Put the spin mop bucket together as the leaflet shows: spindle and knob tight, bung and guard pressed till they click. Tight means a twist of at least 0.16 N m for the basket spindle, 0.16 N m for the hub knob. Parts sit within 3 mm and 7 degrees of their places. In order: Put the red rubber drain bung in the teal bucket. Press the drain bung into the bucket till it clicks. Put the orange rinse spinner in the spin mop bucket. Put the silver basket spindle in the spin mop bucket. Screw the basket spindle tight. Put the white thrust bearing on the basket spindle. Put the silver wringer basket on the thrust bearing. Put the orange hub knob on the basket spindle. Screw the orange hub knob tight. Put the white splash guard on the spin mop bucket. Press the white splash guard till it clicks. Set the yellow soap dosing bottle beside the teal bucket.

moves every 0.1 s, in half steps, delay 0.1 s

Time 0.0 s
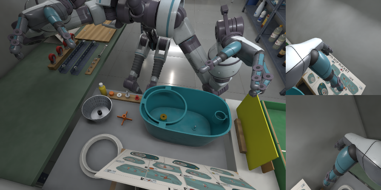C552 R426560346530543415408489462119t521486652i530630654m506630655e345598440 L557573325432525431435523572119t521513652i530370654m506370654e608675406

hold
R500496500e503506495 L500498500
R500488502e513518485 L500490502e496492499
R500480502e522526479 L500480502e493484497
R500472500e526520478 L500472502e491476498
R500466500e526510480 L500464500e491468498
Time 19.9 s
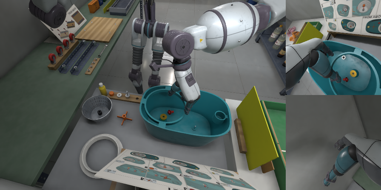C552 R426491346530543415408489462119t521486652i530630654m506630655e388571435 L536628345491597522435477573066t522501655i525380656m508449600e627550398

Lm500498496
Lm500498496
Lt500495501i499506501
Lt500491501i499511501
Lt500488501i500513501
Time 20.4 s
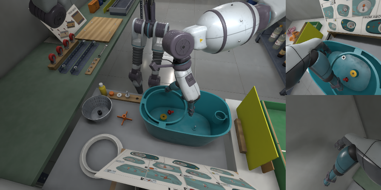C552 R426491346530543415408489462119t521486652i530630654m506630655e388571435 L536628345491597522435477573079t521510653i521375654m508446593e627550398

Lt500489500i500511500
Lt500489500i500510500
Lt500490500i500510500
Lt500489500i500510500
Lt500489500i500511500
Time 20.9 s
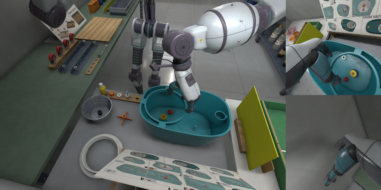C552 R426491346530543415408489462119t521486652i530630654m506630655e388571435 L536628345491597522435477573052t522493653i521394654m508446593e627550398

Lt500489500i500511500
Lt500490500i501511500
Lt500491500i501511500
Lt500491500i501510500
Lt500491500i500504500
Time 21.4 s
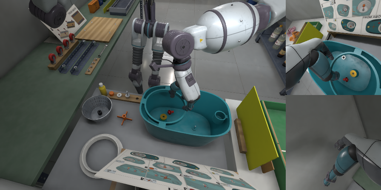C552 R426491346530543415408489462119t521486652i530630654m506630655e388571435 L536628345491597522435477573028t521477653i522410654m508446593e627550398

Lt500497500i500503500
Lt500497500i500502500
Lt500500499i499500500
Lt500497500i500502500m500500498
Lt500498500m500499500
Lt500499500i500501500
Lt500497500i500503500m500500498
Lt499500500i500499500m500500501
Lt500497500i500502500m500500499
Lt500501500i500499500m500500502
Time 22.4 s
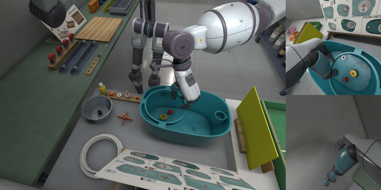C552 R426491346530543415408489462119t521486652i530630654m506630655e388571435 L536628345491597522435477573017t521468653i523416655m508446592e627550398

hold
Lt500501500
L500500502
L490502519503498497500
L478506540509496494500
L467522556512496491500
L464540561514496491500
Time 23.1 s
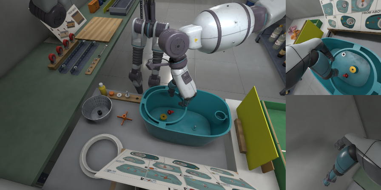C552 R427491346530543415408489462119t521486652i530630654m506630655e388571435 L533629350493596525433476571018t521469653i523415655m508446593e626552397

L468560552512496491500
L479574533510496492500e464536485
L489582517507496494500e471532490
L495584505503498497500
L500584502503498497500
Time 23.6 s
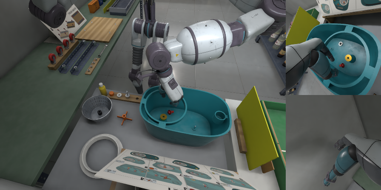C552 R426491346530543415408489462119t521486652i530630654m506630655e388571435 L527649361498594534429475566018t521469653i523415655m508446593e615563393

L500580500
L500568500502500500500
L500554500
L500530500e493506497
Le497498497
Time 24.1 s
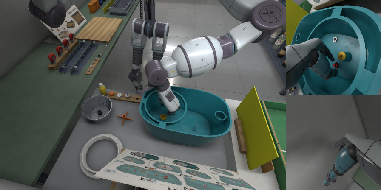C552 R426491346530543415408489462119t521486652i530630654m506630655e388571435 L527665361499593536429474565018t521469653i523415655m508446593e611570393

L500500500
hold
L502502500
L507514503500498500500
L513528505
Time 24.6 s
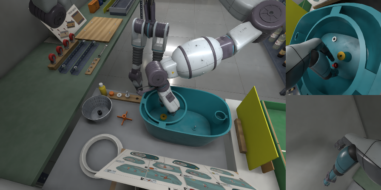C552 R426491346530543415408489462119t521486652i530630654m506630655e388571435 L528666361499593536429474565018t521469653i523415655m508446593e612570393

L516538509500498500500
L518538508500498500500
L516534509
L514528507
L511524506
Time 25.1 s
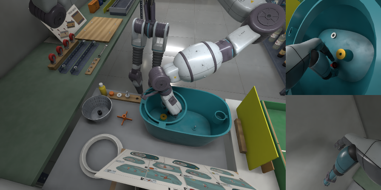C552 R426491346530543415408489462119t521486652i530630654m506630655e388571435 L532676363498593536428474564018t521469653i523415655m508446593e613573396

L511520504
L507512503
hold
hold
Lt500499500
Lt500495500i500503500
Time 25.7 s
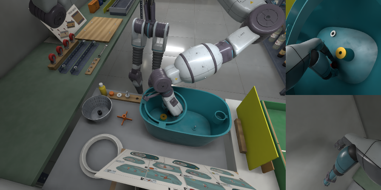C552 R426491346530543415408489462119t521486652i530630654m506630655e388571435 L533678363498593536428474564017t521468653i523416654m508446593e614573397

hold
Lt500496500
Lt500496500i500503500
hold
L500502500t500496500i500503500
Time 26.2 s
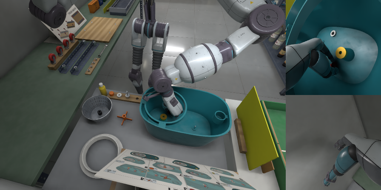C552 R426491346530543415408489462119t521486652i530630654m506630655e388571435 L534678364498593536428474564009t522462653i523420654m508446593e614573397

Lt500501500i500499500
Lt500498499i500502499m500500499
Lt501494498i501505499m500500496
Lt501491498i501508499
Lm500500496
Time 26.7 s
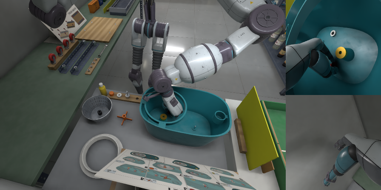C552 R426491346530543415408489462119t521486652i530630654m506630655e388571435 L534678364498593536428474564007t522461653i523422654m508446589e614574397

Li501507498m500500496
Lt500492498i501508498m500500496
Lm500500496
L500498500t501491498m500500496
L496486499
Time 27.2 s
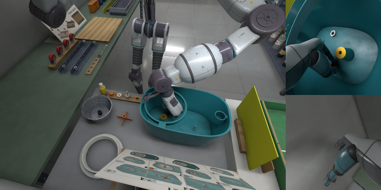C552 R426491346530543415408489462119t521486652i530630654m506630655e388571435 L534678364498593536428474564005t521460653i524423654m509445584e614573397

L489470494m500500496
L477454491e491482486
L471446488
L473440487500510498500m500499498
L478436493502520498500
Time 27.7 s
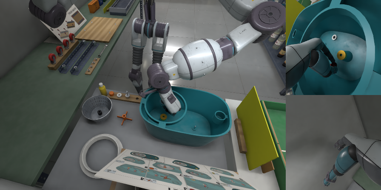C552 R426491346530543415408489462119t521486652i530630654m506630655e388570435 L529668362499593536428474565005t521459653i523423654m509445580e612570394

L487432495502530500500
L493436497500536500500
L498440502500538500500e520460498
L497440503502540500500
L496440499502540500500
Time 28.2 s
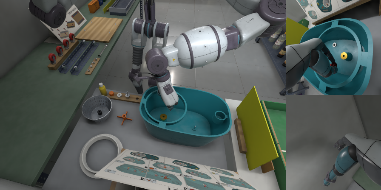C552 R427491346530543415408489462119t521486652i530630654m506630655e388571435 L527651361510593534450475583005t521459653i523423654m509444578e615563393

L492446502502538500500
L489448504500538502500
L485452505500538502500
L481460508500538500500
L475466509502538500500e501480494
